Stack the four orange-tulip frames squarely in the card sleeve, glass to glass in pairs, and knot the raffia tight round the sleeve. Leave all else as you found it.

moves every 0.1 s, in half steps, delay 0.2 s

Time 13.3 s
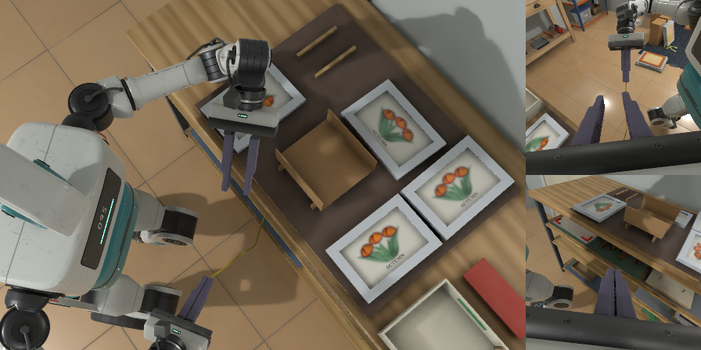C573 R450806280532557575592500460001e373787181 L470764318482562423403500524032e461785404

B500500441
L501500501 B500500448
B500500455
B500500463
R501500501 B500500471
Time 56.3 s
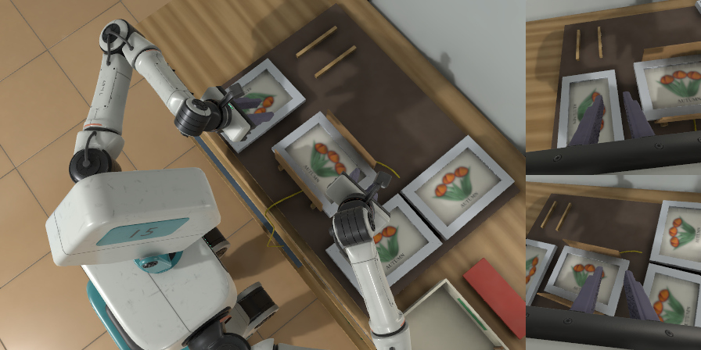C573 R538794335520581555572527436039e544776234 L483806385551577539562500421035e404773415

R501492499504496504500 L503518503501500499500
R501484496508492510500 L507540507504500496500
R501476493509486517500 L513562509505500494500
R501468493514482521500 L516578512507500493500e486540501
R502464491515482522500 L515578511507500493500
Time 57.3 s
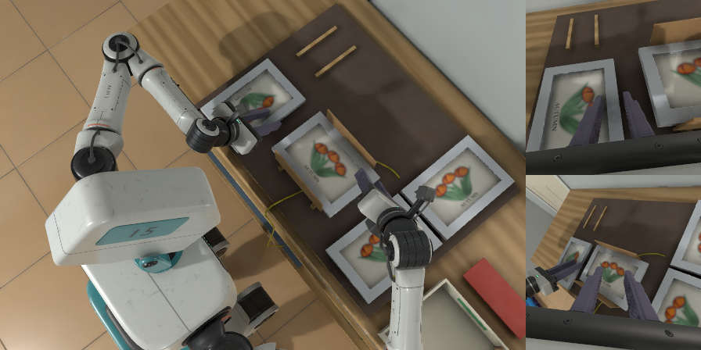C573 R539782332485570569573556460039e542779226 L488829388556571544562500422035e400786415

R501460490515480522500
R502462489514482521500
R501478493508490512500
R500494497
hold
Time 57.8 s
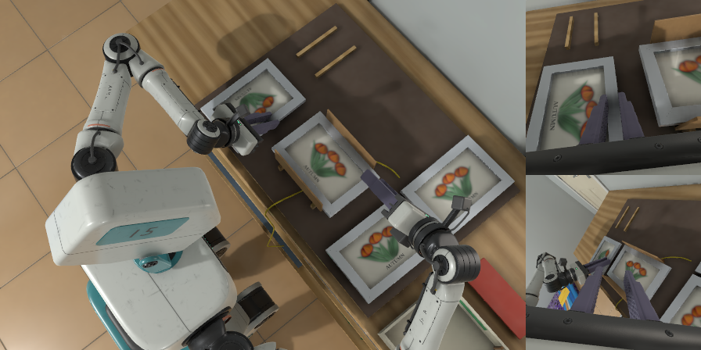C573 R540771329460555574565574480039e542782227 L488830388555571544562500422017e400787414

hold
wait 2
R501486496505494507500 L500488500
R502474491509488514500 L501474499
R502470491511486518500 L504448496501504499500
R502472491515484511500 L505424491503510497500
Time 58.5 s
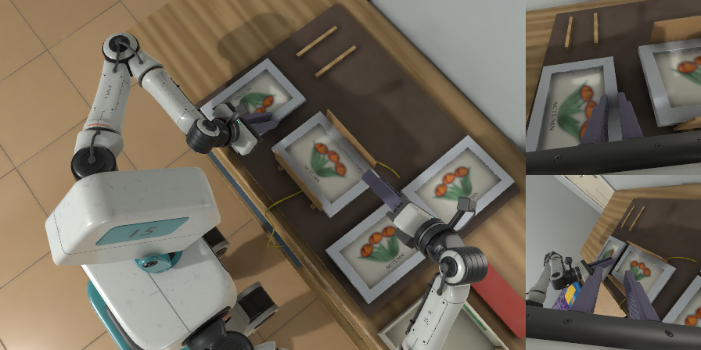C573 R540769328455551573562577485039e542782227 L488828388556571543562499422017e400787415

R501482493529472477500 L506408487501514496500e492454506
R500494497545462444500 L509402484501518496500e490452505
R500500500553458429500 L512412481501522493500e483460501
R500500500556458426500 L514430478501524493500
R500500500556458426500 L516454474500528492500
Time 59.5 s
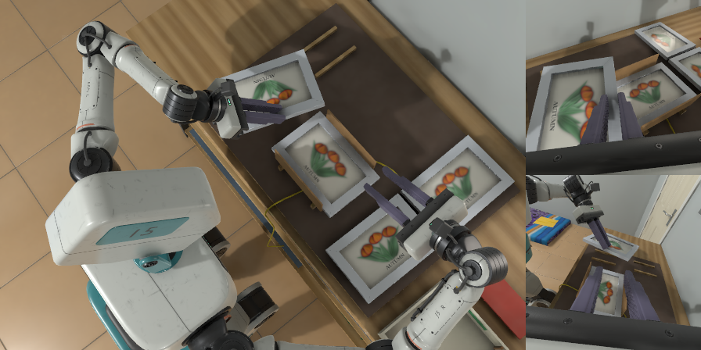C573 R540764327445542572571478567039e543788237 L494796377576563514524492403017e390775416

R499502501554456428500 L514480470499532489500
R500500500554458428500 L512480468501532490500
R501500499556458426500 L511478467501532490500
R499500499552460431500e500498497 L511480467499532489500e489500498
R499500501530476457500 L511480470499532489500
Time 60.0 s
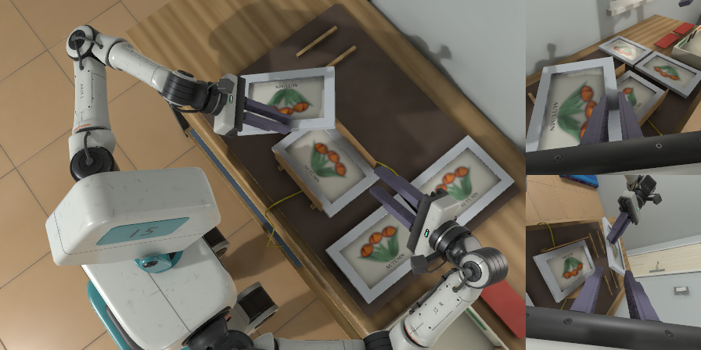C573 R540764326445542572504415553039e542791242 L498791367582555488492490401017e383778415

R500498500511492485500 L510480468499532489500
R500500500 L511480467501532487500
L510480468502532489500
L510480468501532490500
L510480468501532487500
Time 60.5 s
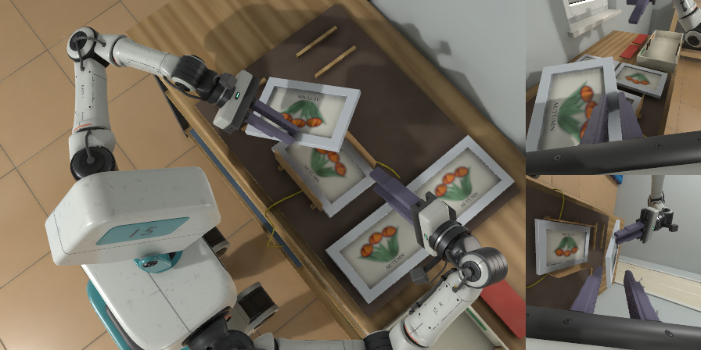C573 R540764327445542572474409534039e542791242 L501786358579546461460491409017e383779415

L508480470501532487500
L507480468499532489500
L507480468501530487500
L507482471501530487500
L504486477501524490500
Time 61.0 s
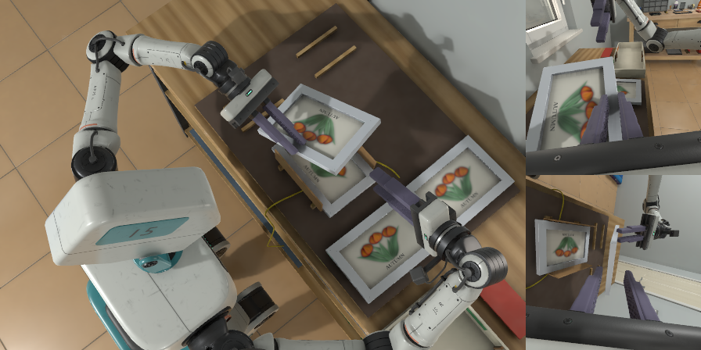C573 R540764327445542572474409534039e542791242 L503781349567539436433495426017e392785415

L503488484500518492500
L501492490
hold
hold
hold
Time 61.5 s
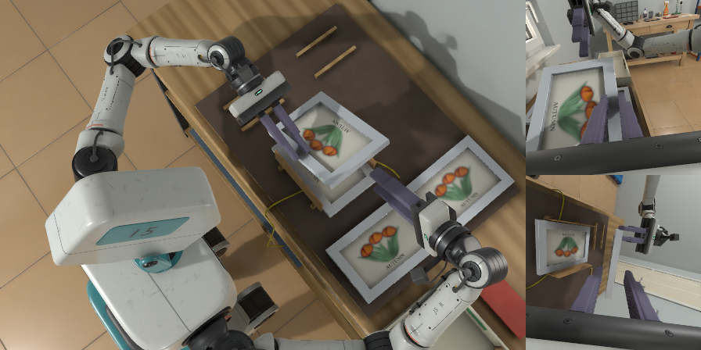C573 R540764327445542572474409534039e542791242 L505778344557534426421500439017e401789414

hold
hold
R499500499 L500500500500502497500
hold
L500498500
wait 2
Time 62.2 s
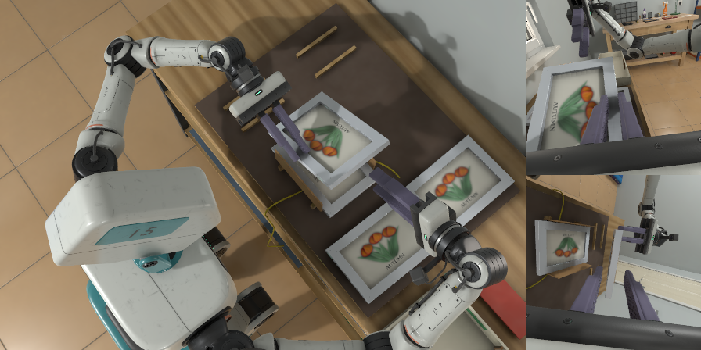C573 R540764326445542572474409534039e542791241 L505778344557534425420500439017e401789414

R485506516497502500500
R472514534494504500500
R461524549494502500500
R459528552496502499500
R467524543
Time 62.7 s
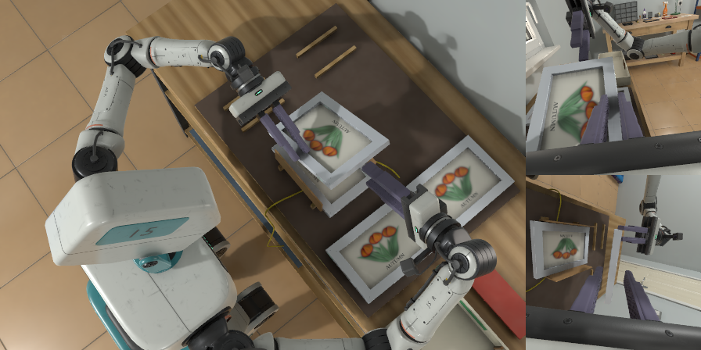C573 R536766331447544572475410537039e542792243 L504778344557534425420500439017e401789414

R480516528
R491508513
hold
hold
R501500499500500500462
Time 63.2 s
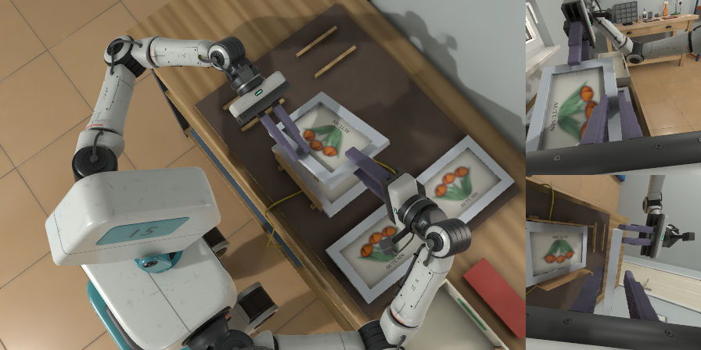C573 R530771340447546572475411538039e541796247 L505778344557534425420500439017e401789414

hold
hold
hold
hold
hold
hold
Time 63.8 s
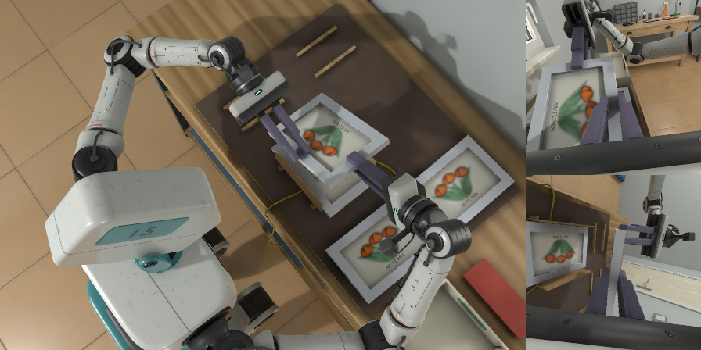C573 R530771340447546572474411538015e541796247 L505778344557534425420500439018e401789414

hold
hold
hold
L500500500501500501521
hold
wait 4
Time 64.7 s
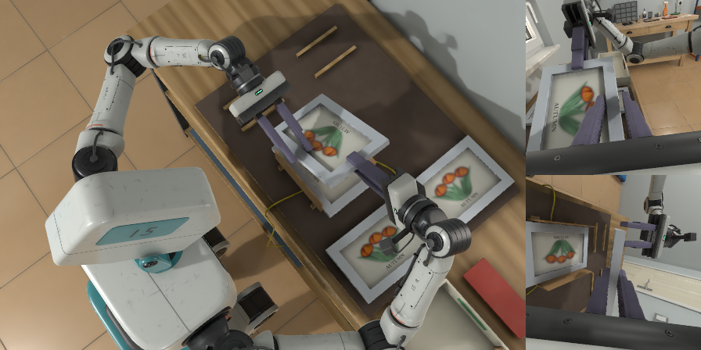C573 R530771340447547571474412539015e541795247 L505778344557534425420500439039e402789414

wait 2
L497494503
L496484507
L490476518
L479474529500498500500
L467484546501498501500e461484505
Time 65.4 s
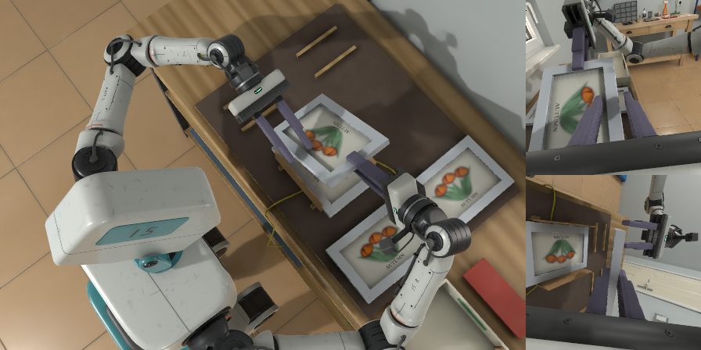C573 R530771340447547571474411539015e541795247 L504777345557534425420500439038e401788414

L458502562503496503500
L460512574506494505500
L469512582507492507500
L479506589509492508500
L486504593510490509500
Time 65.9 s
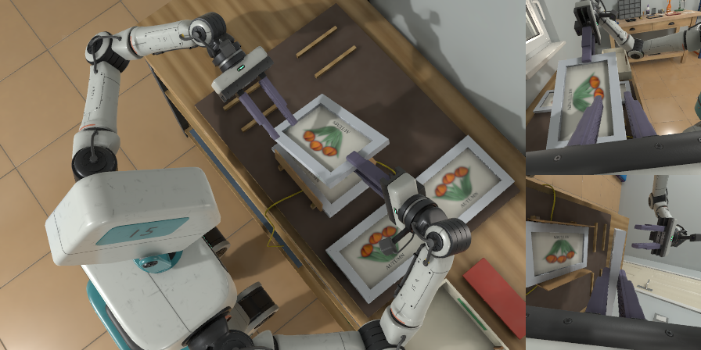C573 R530771340447546571474411539015e541795247 L495774359559537428423500436038e390785415

R500498500490512518500 L489502593510488509500
R500498500467530548500 L489502593510488509500
R499498499454542569500 L490502583510490509500
R500498500450546573500 L493500564507492507500
R500498500449548575500 L496500537504496504500
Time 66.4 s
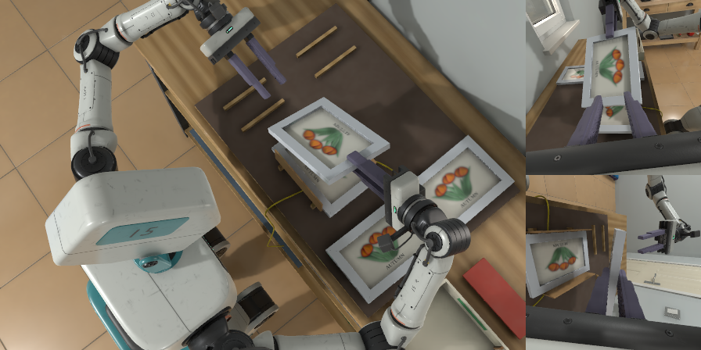C573 R530771340448547571494415552015e541794246 L491775385562548438429499429038e385782415

R500496500449548575500 L498502514503498503500
R500496500449546575500 L500500503
R500498500447546574500
R500498500449546572500
R500498500450548573500
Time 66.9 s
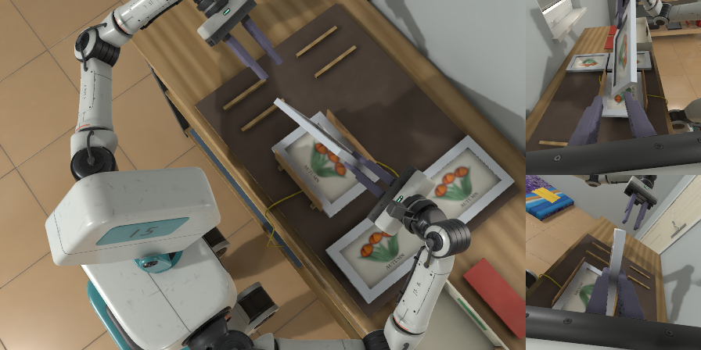C573 R530771340447546571567471568015e542791242 L490776395562553442432500426038e387780415

R499498499449548575500
R501498499449546575500
R500496500449546575500
R500498500447548574500
R500498500449548572500
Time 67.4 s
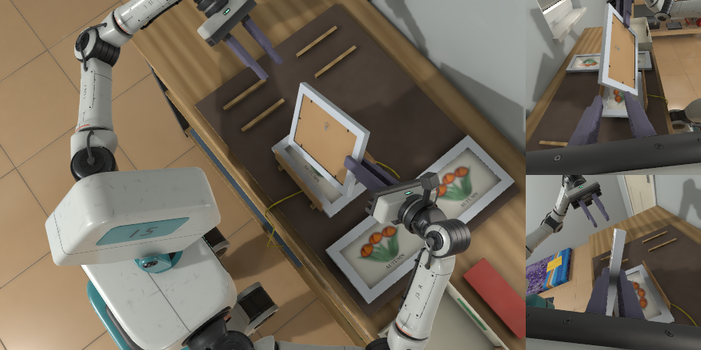C573 R530771340447546571581554525015e543787237 L490776395562553442432500426038e387780415

R499498499450546573500
R503506497463534559500
R508524494488516532500
R515546489508504515500
R519564482516498512500
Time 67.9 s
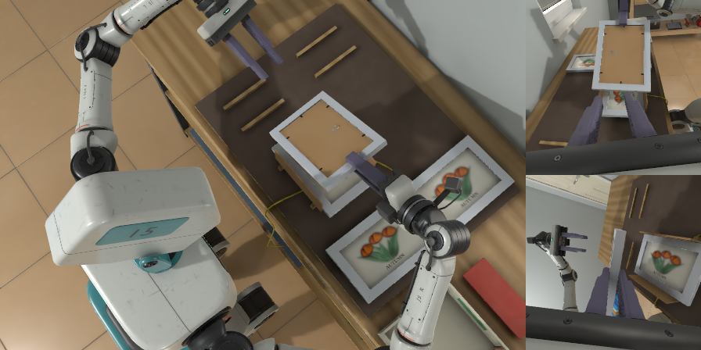C573 R530772340447546572529589465015e543783233 L490776395562553442432500426038e387780415

R523576480519496512500
R523580480522498512500
R522570482518498510500
R516552485513498509500
R508530491509498505500
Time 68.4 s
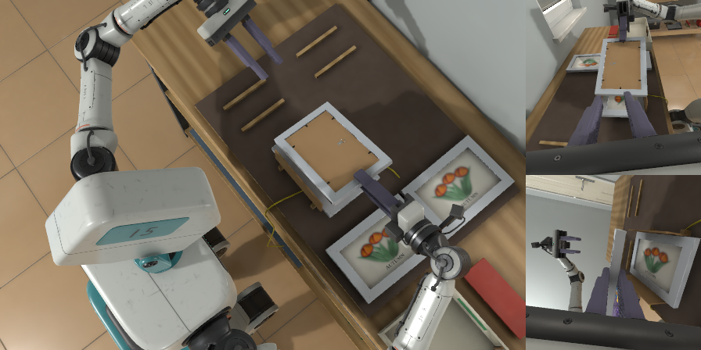C573 R535790335443529577517596477015e538798223 L490776395562553442432500426038e387780415

R503512497
hold
hold
hold
hold
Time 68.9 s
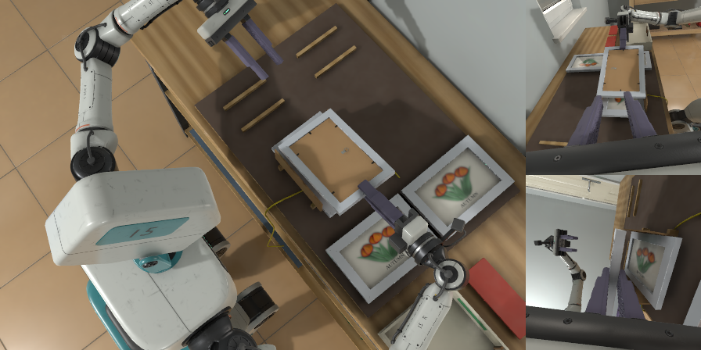C573 R538798333441522577513598482015e536803222 L490776395562553443432500426038e387780415

hold
R500496500
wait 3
R503504503504498504500
R504512504
R503516503502498504500
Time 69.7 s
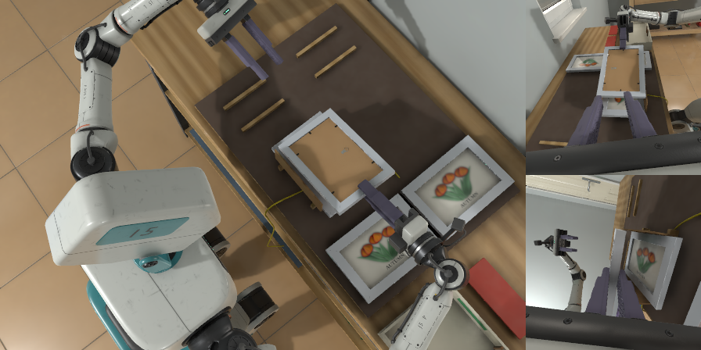C573 R538798333441522577513598483015e536803222 L490776395562553442432500426038e387780415

R500518500
R500524500
R500534500
R500542500
R499544501
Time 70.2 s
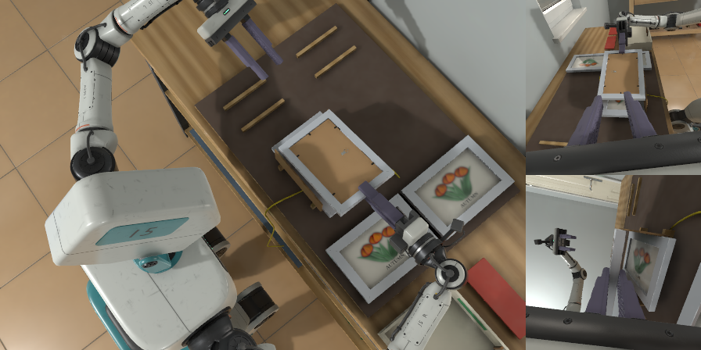C573 R538803334439518577511598486015e535806223 L490775394562553443432500426038e387780415

R499538501
R499528501491500498516
R499526499488500495500
R501528499485500492500
R501532499481498488500
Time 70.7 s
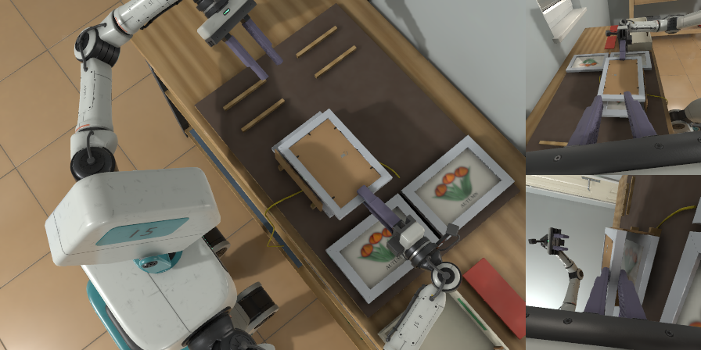C573 R538812334439518578511598486017e533810223 L490776394562553443432500426038e387780415

R501532499482498487500
R501532499485500489500
R500530500488500492500
R500524500490500493500
R500516500493500496500
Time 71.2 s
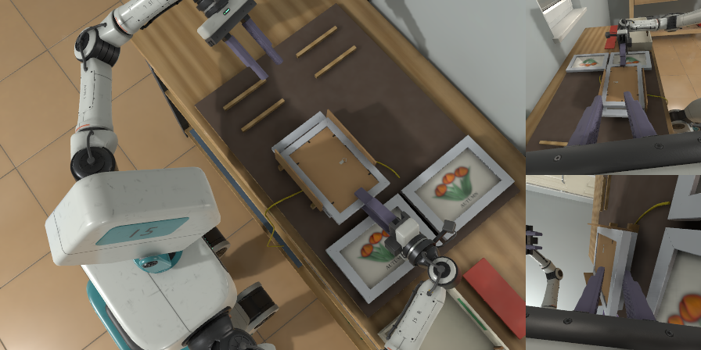C573 R539821333442534574521594473032e534807223 L490776395562553443432500426038e386780415

R500506500497500497500
R501504499
R511500485
R521498471
R526496465
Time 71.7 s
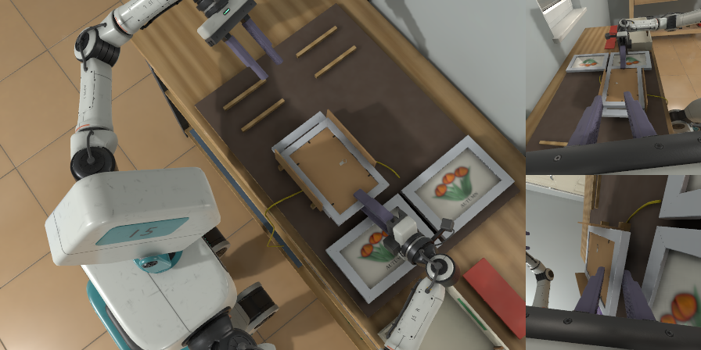C573 R539824333442539572524592469032e535807223 L490776395562553443432500426038e387780415

R524494468
R512480478500502497500
R499466489498504496500
R492474503
R488492516
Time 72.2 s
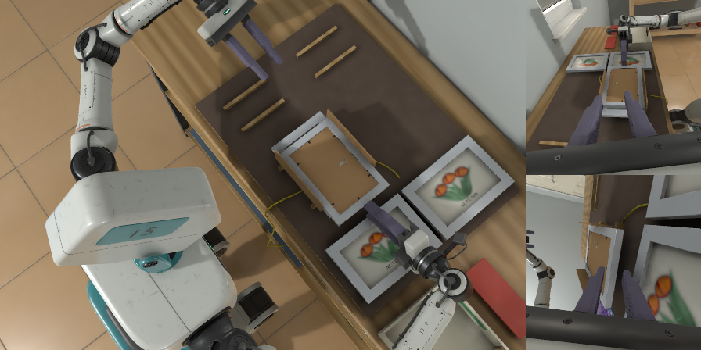C573 R544821325444540573524592468032e535804219 L490776395562553442432500426038e387780415

R480500528
R475500534
R473500533
R476500530
R485500519
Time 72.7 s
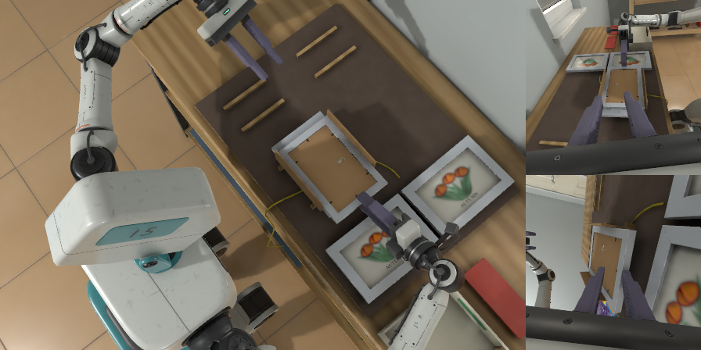C573 R539819331445541573525591468032e535804220 L490776395562553443432500426038e387780415

R492500512
hold
R500498500
R508488488
R516476479
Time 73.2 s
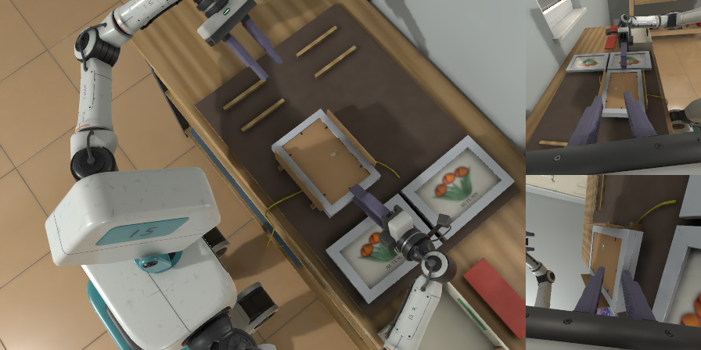C573 R536819335445541573525591468032e535805223 L490776395562553443432500426038e387780415

R520456478
R520436478
R517424481500498503500
R512424487
R510438492501498501500
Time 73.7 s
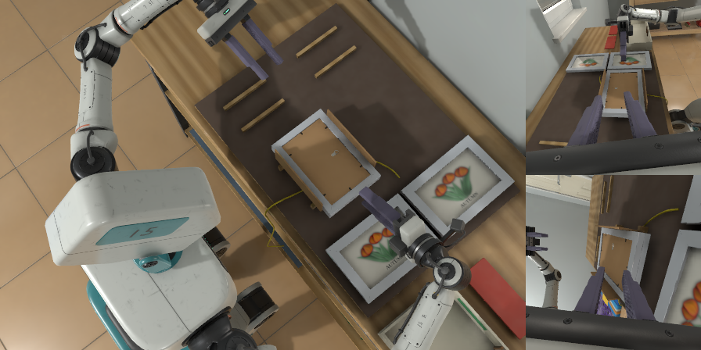C573 R541807330444540573524591468032e537800221 L490775395562553442432500426038e387780415

R508454494501498501500
R506476497
hold
hold
R500500500
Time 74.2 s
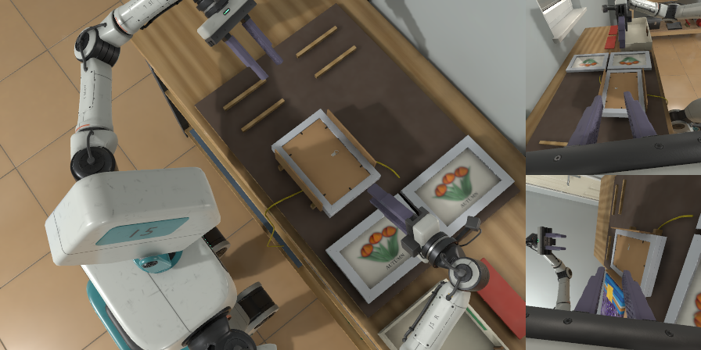C573 R543794328443539572523592469032e539795223 L490776395562553443432500426038e387780415

hold
R499502499498502496504 L500500500497498503500
R499506499495504490500 L501498499493496507500
R497508494492506482500 L503494494486492512500
R497512492492510474500 L504492493481488518500
R497514492490512469500 L504490493478486521500
R497514492488512468500 L505490491477486522500
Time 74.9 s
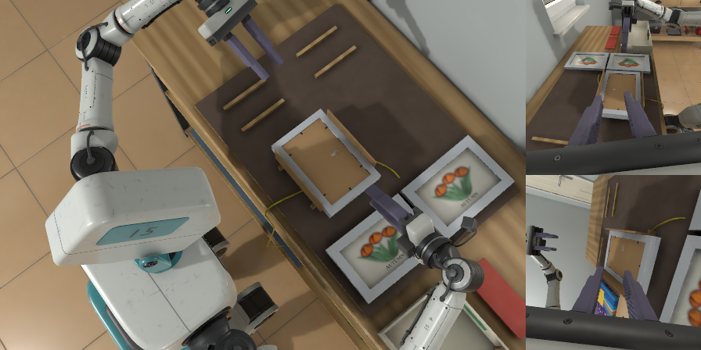C573 R542796327450548572531588464036e539793221 L490775394561553441436489424038e387779415

R497512492488512468500 L504492493477486522500
R497514492487512470500 L504492493477486522500
R498512490487512470500 L505490491476486521500
R498512490488512468500 L505492491476486521500
R498510490488512468500 L504490493477486522500
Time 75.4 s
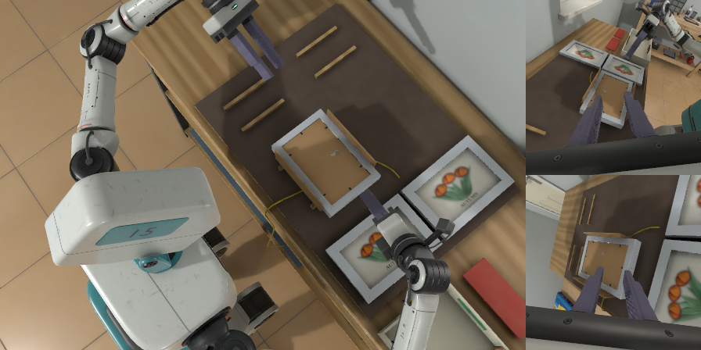C573 R541800325476567570551570450036e537788213 L491772392558553438453460422038e391777416

R498510490488512468500 L504490493477486522500e504488501
R497510489487512470500 L504490493477486522500
R497510489487512470500 L504490493478486521500
R498510490488512468500 L505490491478486521500
R499508489488512468500 L507490493477486522500
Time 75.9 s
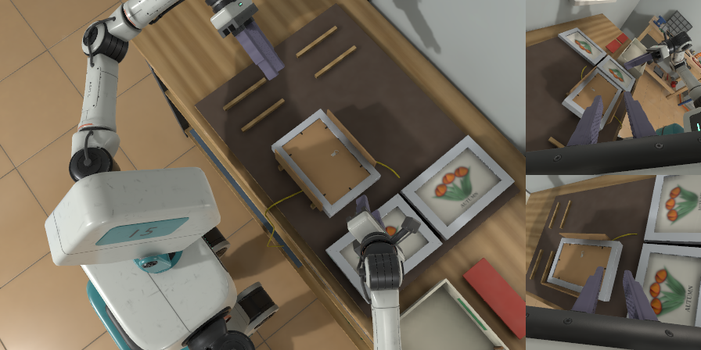C573 R541803322507578563562546436036e537783211 L492769389556550434475434429038e393775416

R498508487487512470500e511484523 L505490494476486521500
R497508489487512470500 L504490493476486521500
R498506487488512468500 L504490493477486522500
R498504487488512468500 L505490491477486522500
R498504490490512472500 L507492493477486522500
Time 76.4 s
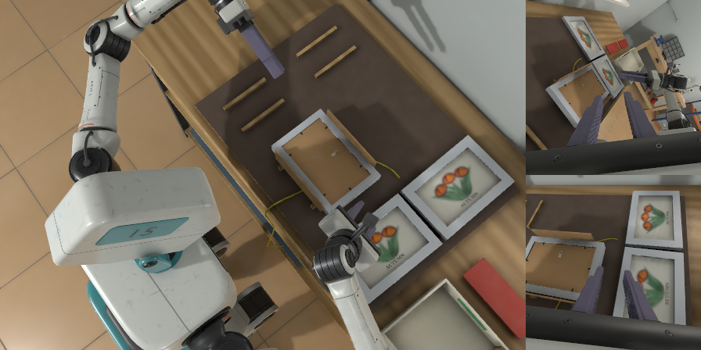C573 R540805319538577551564518425036e540780218 L494767387555546430499417444038e394774416

R498502493492510479500 L505492494478486521500
R500502494495506488500 L504492496482490516500
R500500497497502494500
R499500499 L501498499
hold
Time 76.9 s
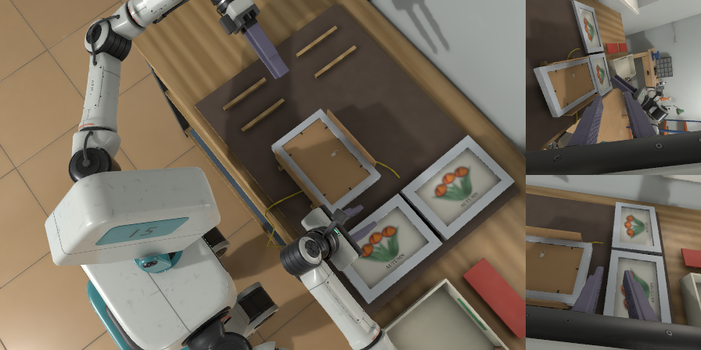C573 R540805316557570542559500419036e543779228 L495764386555543428521410462038e395773416

L500500500
hold
hold
R501502501
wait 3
R504520501 L501498499495496506500
R507542504 L503496497489494509500
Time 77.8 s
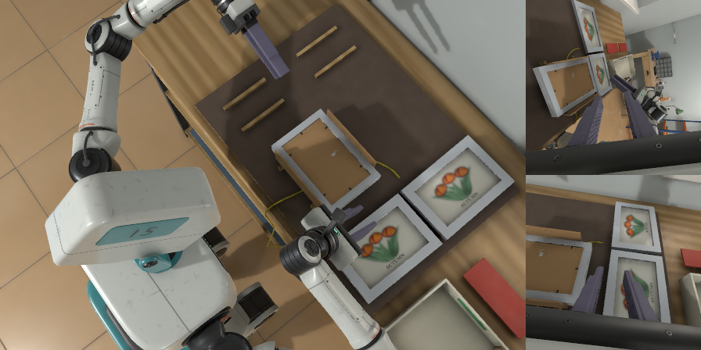C573 R540806316557571542559500419036e543779229 L495764386555543428521410462038e396773416

R512564508
R515576511500498500500 L500500500499498501500
R515576508
R512566505
R506544505
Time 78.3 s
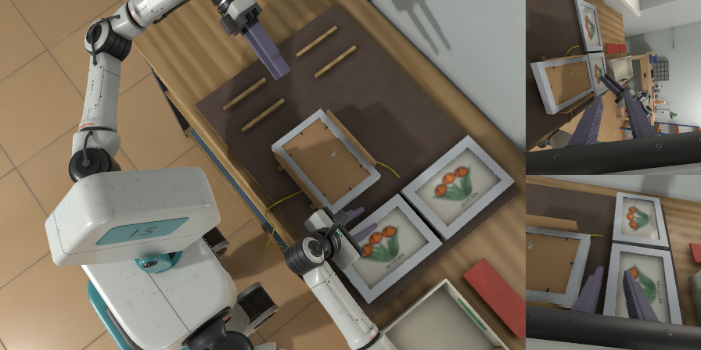C573 R542819318557571542560500420036e542786226 L496764385555542428526409467038e395773416

R501522501
R500510500
R500506500
hold
hold
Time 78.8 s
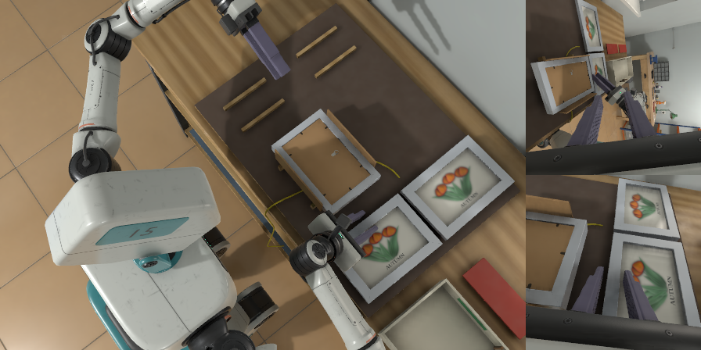C573 R544829319557571542560500420036e540791224 L495764385555542428526409466038e395773416

R499500499500500500464
hold
R500500500
hold
hold
hold
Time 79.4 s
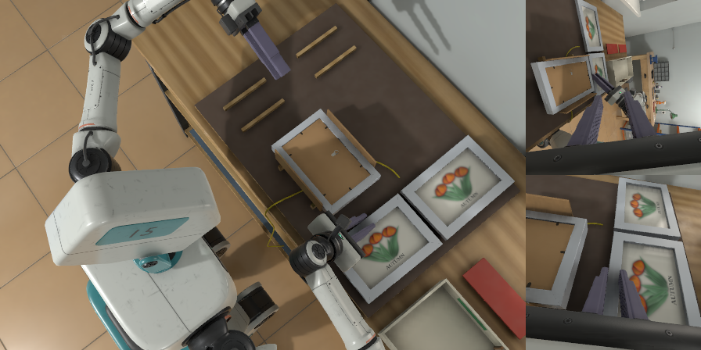C573 R544830319557571542560500420018e540791224 L495764385555542428526409466038e395773416

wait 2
R500488500
R499474501e506484503
R497448503501496499500e507468501
R493424507503490497500
R489408512503486497500
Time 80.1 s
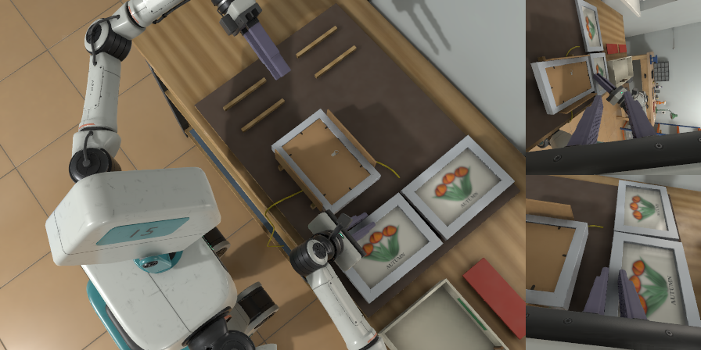C573 R544826319556571543560501420018e541790225 L496764385555542428526409466038e395773416

R485402514504482498500
R482414516507478498500
R481430518508476497500
R477454520508474497500
R474472523508470497500
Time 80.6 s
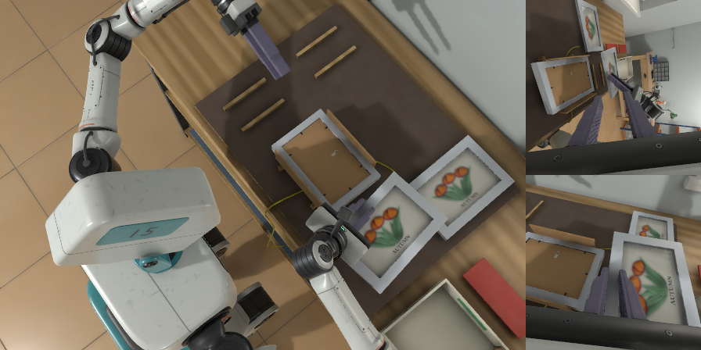C573 R540802323548568555573504432018e542780223 L495764385555542428526409466038e395773416

R471480523511468497500
R471482523511466497500
R470482521508466497500
R470480521508468497500e492500474
R470480521510468498500e490496478
